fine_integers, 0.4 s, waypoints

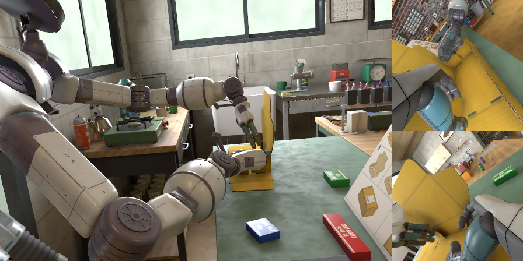R 784 33 883, 24 93 -26, 96 -26 -5, 19, tips 28 29 133, 29 81 134, 9 54 92. L 867 217 882, 30 -9 -95, 15 99 -4, 46, tips 21 -25 153, 30 -91 155, 6 -91 154. Base. Camera 388 -1119 1280, 17 96 -23, 98 -20 -9
78446,3275,88330,-16329,-11986,-12008,1868,2838,2865,13322,2858,8139,13361,860,5407,9160,86689,21742,88155,2077,28225,-932,4552,2149,-2502,15311,2954,-9082,15477,625,-9107,15397,0,0,0

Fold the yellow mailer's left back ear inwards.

78932,2885,86157,-16314,-11546,-11764,2100,2466,2891,13361,2523,8675,13457,861,5405,9177,86200,21842,90155,2368,28366,-804,4597,2093,-2435,15368,2950,-9078,15479,604,-9124,15488,-24,59,3
